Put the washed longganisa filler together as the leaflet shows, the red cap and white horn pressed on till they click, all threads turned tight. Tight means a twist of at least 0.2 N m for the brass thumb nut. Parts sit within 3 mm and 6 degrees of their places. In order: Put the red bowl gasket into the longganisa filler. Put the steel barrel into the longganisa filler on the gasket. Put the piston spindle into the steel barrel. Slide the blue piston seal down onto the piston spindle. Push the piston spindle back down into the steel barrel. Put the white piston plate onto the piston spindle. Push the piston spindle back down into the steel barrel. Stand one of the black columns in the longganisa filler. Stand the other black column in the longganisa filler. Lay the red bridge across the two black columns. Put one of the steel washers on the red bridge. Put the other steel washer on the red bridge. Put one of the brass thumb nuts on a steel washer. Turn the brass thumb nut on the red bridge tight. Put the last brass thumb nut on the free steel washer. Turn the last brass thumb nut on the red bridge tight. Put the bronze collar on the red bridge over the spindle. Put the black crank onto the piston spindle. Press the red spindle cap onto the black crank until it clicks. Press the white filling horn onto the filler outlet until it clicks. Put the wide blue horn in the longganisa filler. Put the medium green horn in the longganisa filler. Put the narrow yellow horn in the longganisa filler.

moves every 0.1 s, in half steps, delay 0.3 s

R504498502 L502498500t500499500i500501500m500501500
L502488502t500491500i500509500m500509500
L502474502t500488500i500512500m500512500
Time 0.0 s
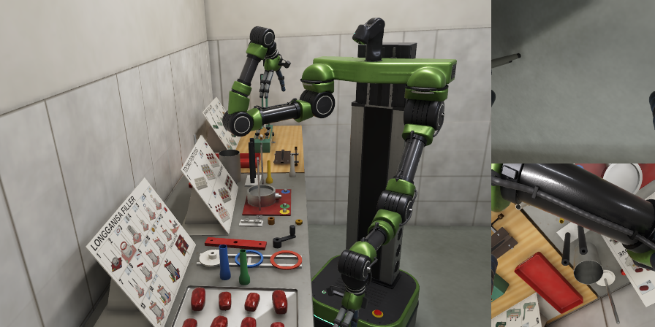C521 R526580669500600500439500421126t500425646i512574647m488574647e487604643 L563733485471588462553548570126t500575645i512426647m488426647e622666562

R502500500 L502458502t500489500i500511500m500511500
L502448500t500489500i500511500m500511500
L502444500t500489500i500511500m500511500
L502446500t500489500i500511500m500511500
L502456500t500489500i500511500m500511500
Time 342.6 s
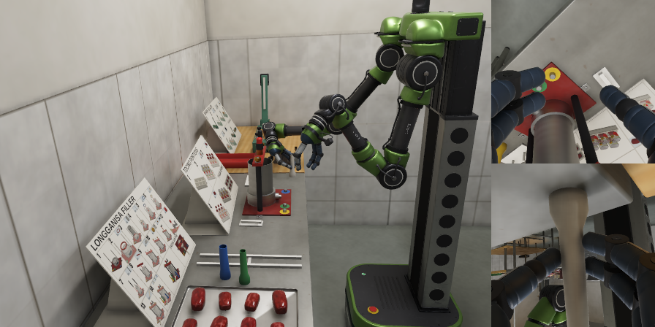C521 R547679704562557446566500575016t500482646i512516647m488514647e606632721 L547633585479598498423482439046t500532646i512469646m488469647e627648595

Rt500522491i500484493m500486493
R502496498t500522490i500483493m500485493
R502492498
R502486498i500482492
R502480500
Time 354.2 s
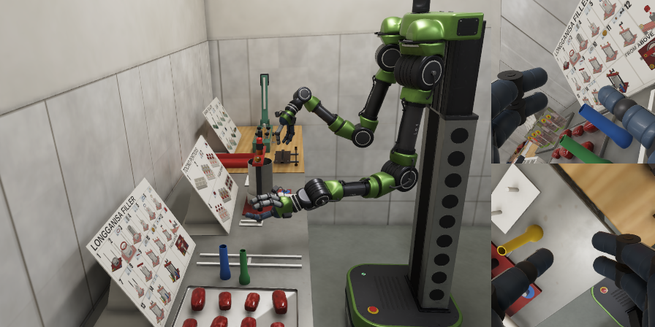C521 R537649710477597498570518569032t500475646i512524647m488524646e633646709 L497653541414482453461582541042t500530645i512471646m488471647e634649590

L460522467572452521500
L461522465574452521500
L461524463574452521500
L461524463574450521500
L463524461574450521500
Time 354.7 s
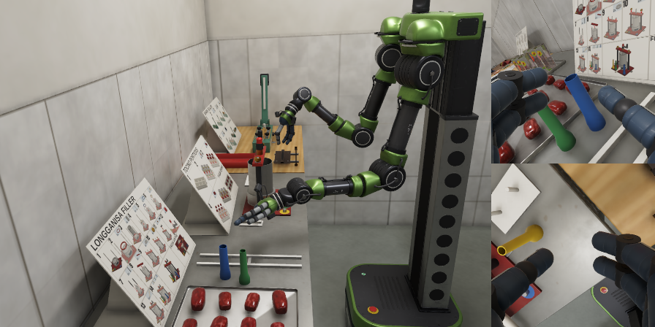C521 R537649710477597498570518569032t500475646i512524647m488524646e633646709 L490658534435502424435550556042t500530645i512471646m488471647e621646588

L465522461570452521500
L471522460558462517500
L479522460542472513500
L486516470526484506500
hold
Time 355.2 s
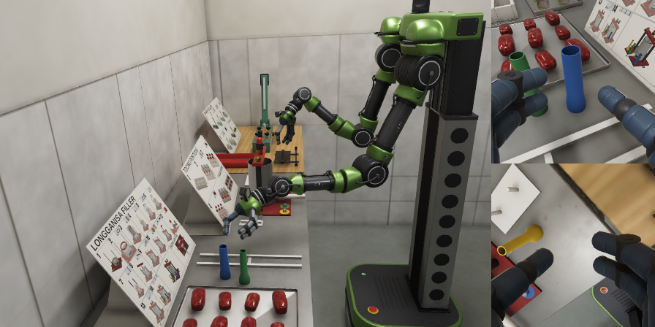C521 R537649710477597498570518569032t500475646i512524647m488524646e633646709 L482664526460535415412513546042t500530645i512471646m488471647e604640585

hold
hold
hold
hold
hold
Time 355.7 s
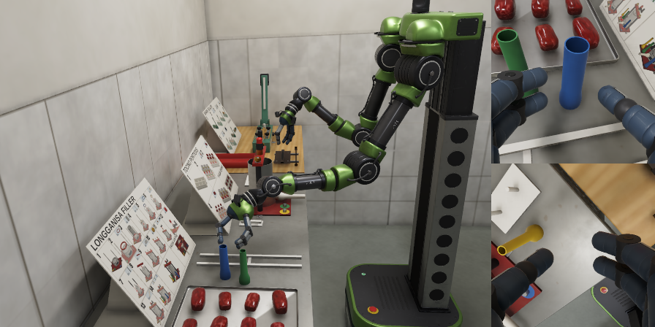C521 R537649710477597498570518569032t500475646i512524647m488524646e633646709 L479668521469549419407500536042t500530645i512471646m488471647e597636582

hold
L502496502
hold
hold
L502498502
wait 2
L496506486
L490516472498500502500
L487524456
L485528452
L485526456
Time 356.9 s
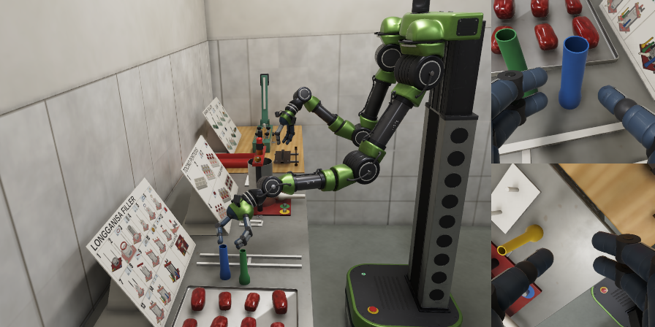C521 R537649710477597498570518569032t500475646i512524647m488524646e633646709 L479668520469549419407500536042t500530645i512471646m488471647e597635582

L489520464
L494512478
hold
hold
Lt500496500i500504500m500504500
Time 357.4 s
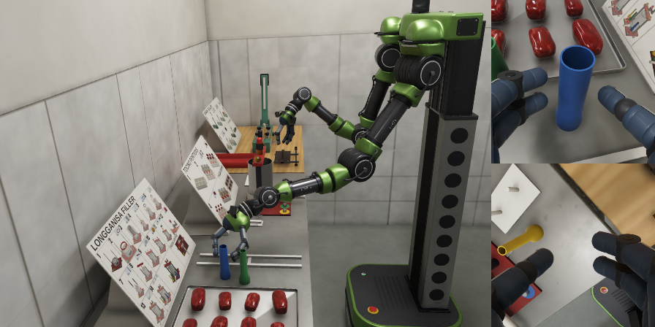C521 R537649710477597498570518569032t500475646i512524647m488524646e633646709 L475673512468548418407500536042t500530645i512471646m488471647e591631577

Lt500495500m500505500
Li500504500m500505500
Lt500495500i500504500m500505500
Lt500495500i500504500m500505500
Li500504500m500505500
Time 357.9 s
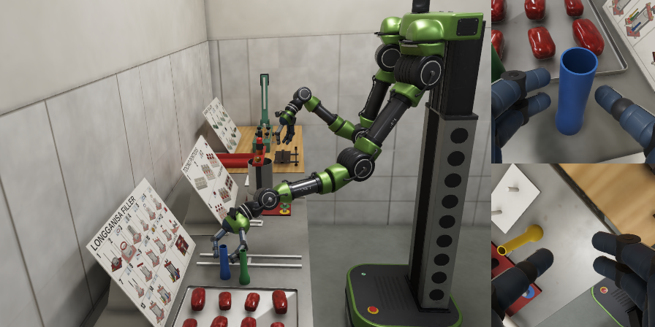C521 R537649710477597498570518569032t500475646i512524647m488524646e633646709 L475674511468548418407500536035t500526645i512474646m488475646e590630577

Lt500495500i500504500m500505500
Lt500496500i500504500m500505500
L502498500t500498500i500504500m500502500
Lt500501500i500504500m500500499
Lt500499499i500499500m500502499
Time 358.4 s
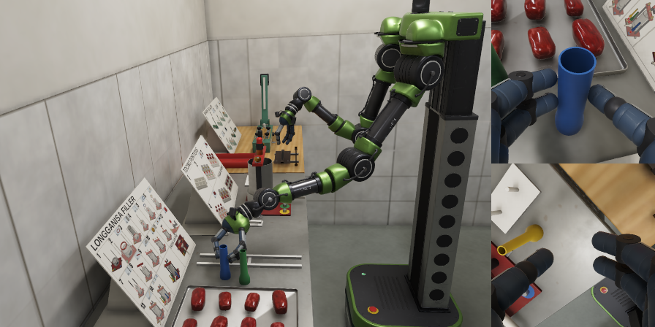C521 R537649710477597498570518569032t500475646i512524647m488524646e633646709 L475674511468548418407500536024t500520645i512479646m488481647e590630577

Lt500494498i500502499m500505499
Lt500489496i500504498m500508498
Lt500488496i500508497m500509497
L502496500i500508498m500510497
L502490500
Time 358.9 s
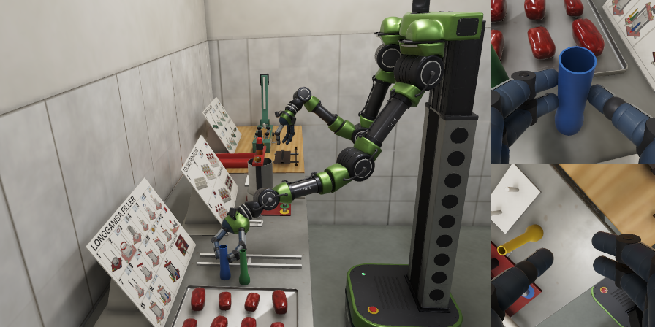C521 R537649710477597498570518569032t500475646i512524647m488524646e633646709 L475674511468548418407500536021t500519645i512481646m488481647e590630576

L502484500t500491497
L502478500
L502476502
hold
L502488502
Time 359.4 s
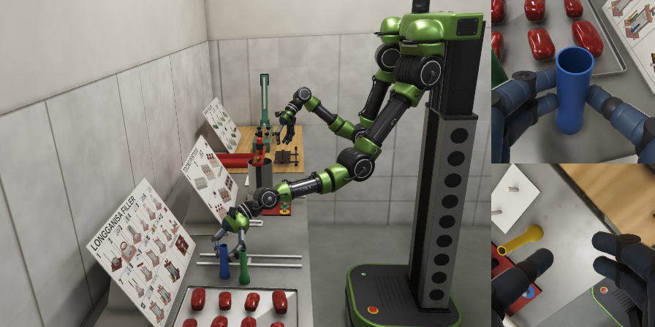C521 R537649710477597498570518569032t500475646i512524647m488524646e633646709 L475673511468548418407500536020t500518645i512481646m488482647e590630576

hold
hold
hold
L510484520500504500500
L519472542500508500500
L539458577500514500500
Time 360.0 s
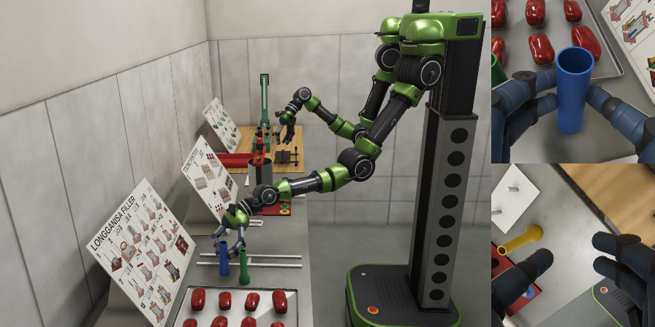C521 R537649710477597498570518569032t500475646i512524647m488524646e633646709 L475671511468548418407500536020t500518645i512481646m488482647e591630577

L558452605500520500500
L574452627500526500500
L584456637500528500500
L590462643498530498500
L592468643498532498500
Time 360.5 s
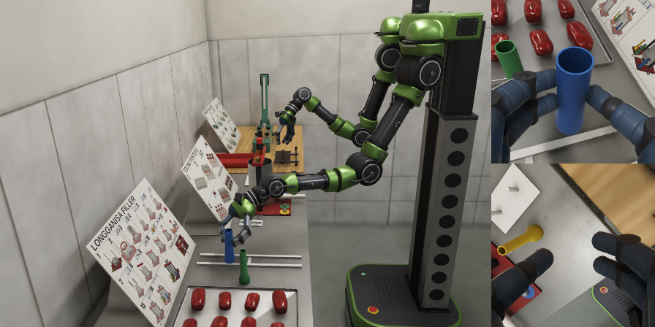C521 R537649710477597498570518569032t500475646i512524647m488524646e633646709 L481665522462548421410500543020t500518645i512481646m488482647e599637581

L592474645498532498500
L592478645500532500500
L590482647500532500500
L586484649500532500500
L584486649498532498500
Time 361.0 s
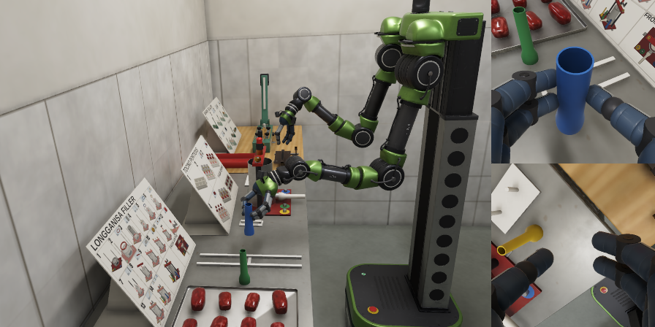C521 R537649710477597498570518569032t500475646i512524647m488524646e633646709 L497658551447548430421501561020t500518645i512481646m488482647e623647591

L580488651498534498500
L578490653500534498500
L576492655500534500500
L572494655500534500500
L568498657500534500500
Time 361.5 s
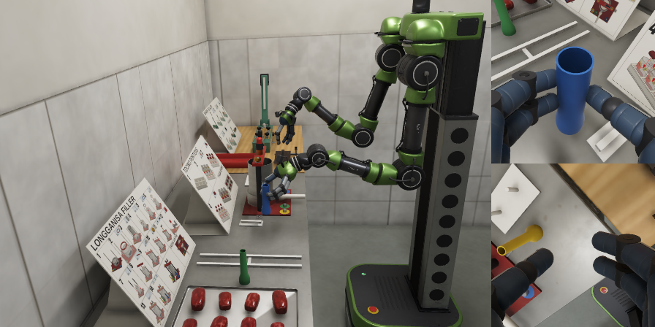C521 R537649710477597498570518569032t500475646i512524647m488524646e633646709 L513655581433548443436502577020t500518645i512481646m488482647e644650595

L564500657500536500500
L560504659500536498500
L556508661500536498500
L552512663500536498500t500492498i500508497m500510496
L546518661500536498500
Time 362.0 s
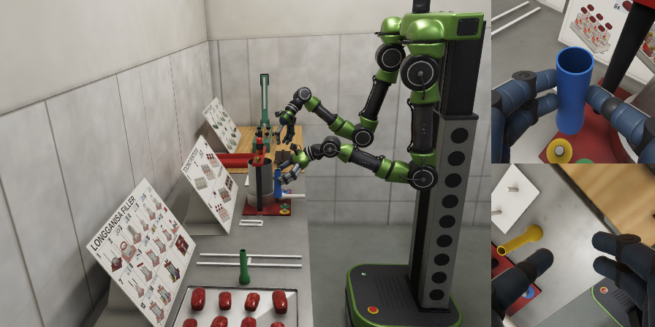C521 R537649710477597498570518569032t500475646i512524647m488524646e633646709 L526654612422548460455503589020t500518645i512481646m488482647e656649591

L540524653500534500500
L532530634500528500500
L524536610502522500500
L515544574
L509548542
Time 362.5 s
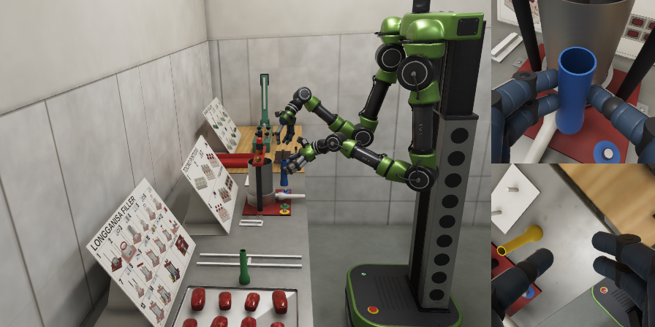C521 R537649710477597498570518569032t500475646i512524647m488524646e633646709 L535658645415548480479504598020t500519645i512482646m488483646e653649588

L506538518
hold
L502508502500502500500
hold
hold
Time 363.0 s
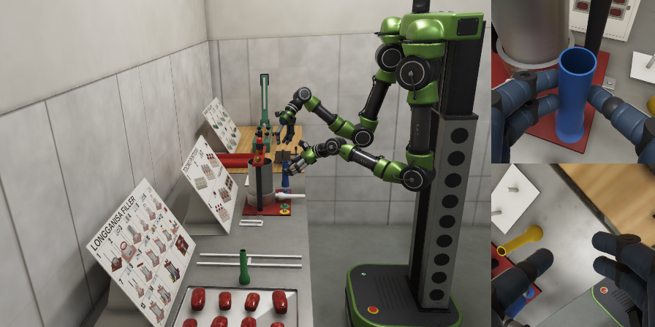C521 R537649710477597498570518569032t500475646i512524647m488524646e633646709 L537666655414549485484503599020t500519645i512482646m488483646e651649589

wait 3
L502500498
hold
hold
L502504498502500498500
L502510496504500498500
L502516496
L502520498
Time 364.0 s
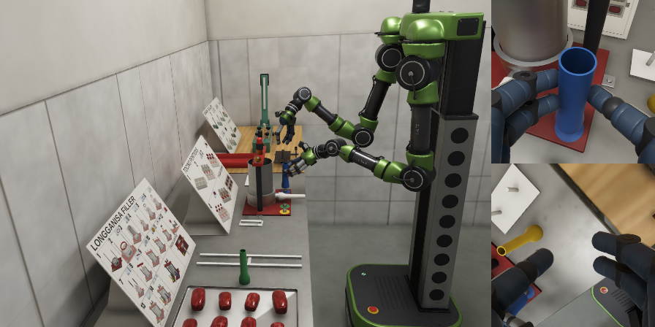C521 R537649710477597498570518569032t500475646i512524647m488524646e633646709 L537666655414549486485503599020t500519645i512482646m488483646e651649589

L502520498502500500500
L500516500
L502512498
hold
hold
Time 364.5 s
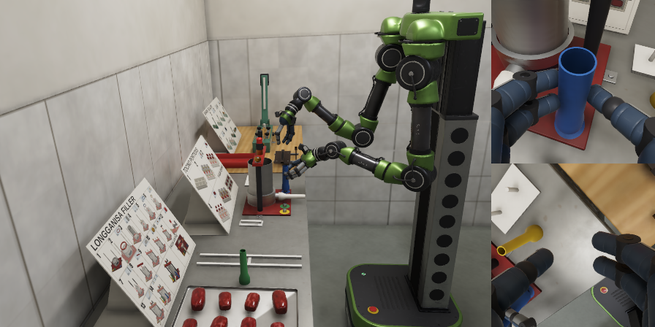C521 R537649710477597498570518569032t500475646i512524647m488524646e633646709 L537669655414550486485501599020t500519645i512482646m488483646e652649588

hold
L502504500
L502510500t500493498i500505499m500507498
L502510500t500498499i500502499m500502499
Lt500501500i500499500m500499500
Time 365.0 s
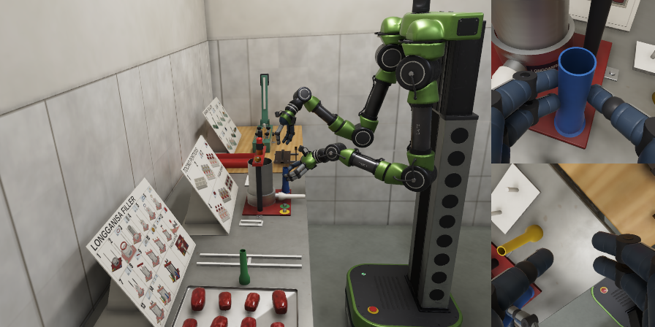C521 R537649710477597498570518569032t500475646i512524647m488524646e633646709 L537671655414550487485501599020t500519645i512482646m488483646e652649588

Lt500502500i500498500m500498500
Lt500503500i500497500m500497500
Lt500504500i500496500m500496500
Lt500506500i500495500m500494500
hold
Lt500503500
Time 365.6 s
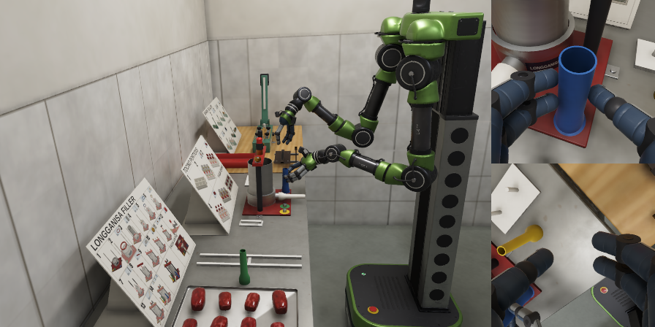C521 R537649710477597498570518569032t500475646i512524647m488524646e633646709 L537672655414550487485501599024t500522645i512480646m488481646e652649588

Li500498500m500498500
L504496500
L520488502
L542476501m500499500
L564460489
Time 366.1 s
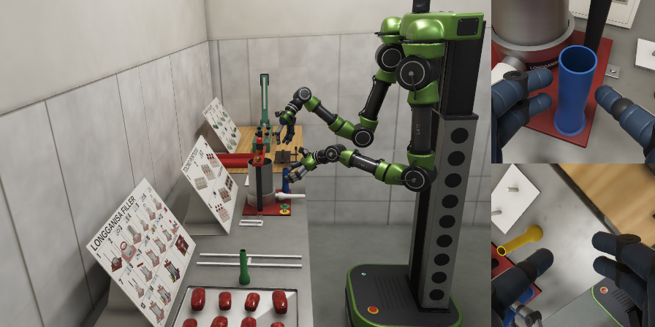C521 R537649710477597498570518569032t500475646i512524647m488524646e633646709 L537672655414550487485501599036t500527645i512475646m488475646e652649588

L573452467500498500500
L549456425500488500500
L514470382500476500500
L482482352500468500500
L464490339500464500500
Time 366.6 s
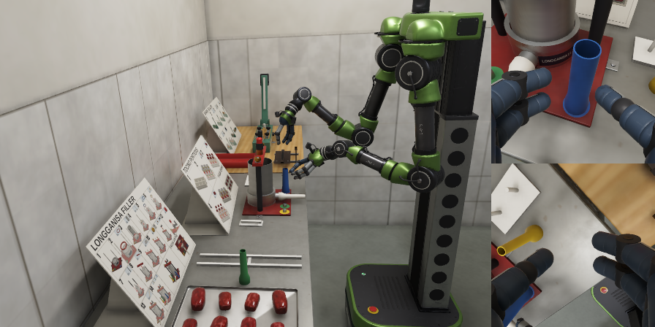C521 R537649710477597498570518569032t500475646i512524647m488524646e633646709 L546666653414550486485501599036t500527645i512474646m488474646e656648583

L454494335498462502500
L448494335498462502500
L444496335498460502500
L440496335500460502500
L436498335500460502500
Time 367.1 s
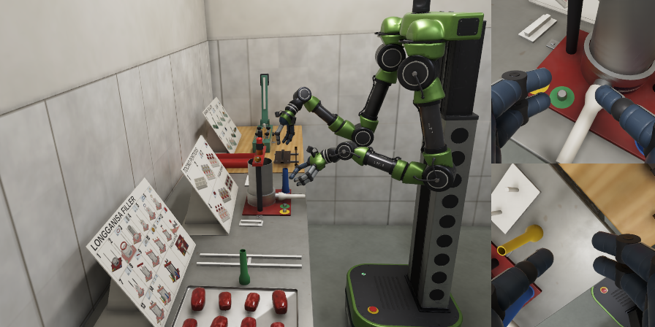C521 R537649710477597498570518569032t500475646i512524647m488524646e633646709 L542663624419550469465501594036t500527645i512474646m488474646e667646581

L432498337500460502500
L430498337498460500500
L428500339498460500500
L426500339498460500500
L424500339498460502500
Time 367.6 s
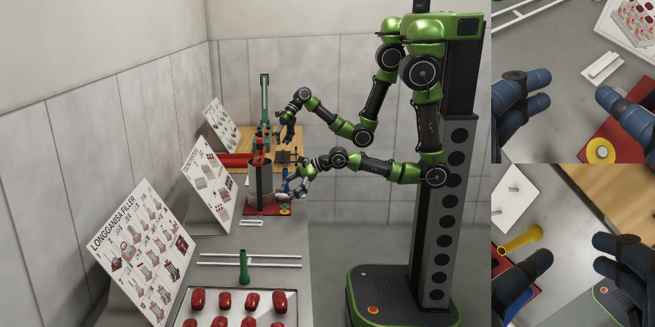C521 R537649710476597498570518569032t500475646i512524647m488524646e633646709 L530663592430550449442500581036t500527645i512474646m488474646e665647590

L422500341500460502500
L422502341500460502500
L420502343500460502500
L418504343498460500500
L418504347498460500500
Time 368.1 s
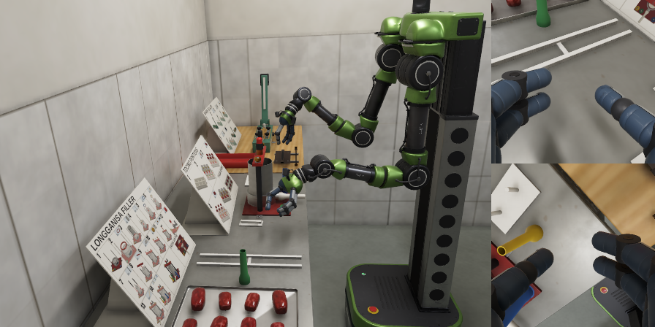C521 R537649710477597498570518569032t500475646i512524647m488524646e633646709 L516664560445549432422500563036t500527645i512474646m488474646e648650595

L420504353500462500500
L430504371500464502500
L442506391500468502500
L457512413500478502500
L469514434500486500500
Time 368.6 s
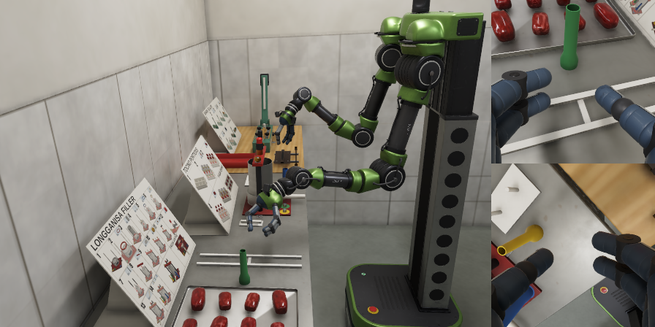C521 R537649710477597498570518569032t500475646i512524647m488524646e633646709 L501665530465549420409501540036t500527645i512474646m488474646e623647589

L483512458500494500500
hold
L498500492
hold
hold
